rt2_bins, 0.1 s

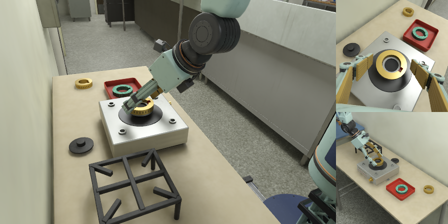R 694 -375 130, 33 -57 -75, -87 -50 0, 112. Base. Camera 880 247 514, -35 -76 -55, -92 39 5

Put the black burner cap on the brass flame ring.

0 130 129 136 128 128 133 104 128 128 128
